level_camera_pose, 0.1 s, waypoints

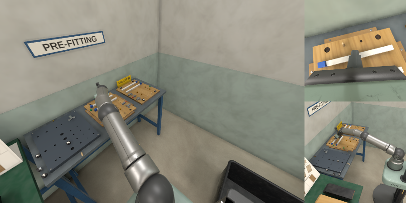R -466 648 825, -42 77 48, 75 0 66, 0. Base. Camera 675, 0 63 77, 100 0 0
R383662456458577548575500566000 B500500500

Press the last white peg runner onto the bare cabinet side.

R384668456459579546575500566000
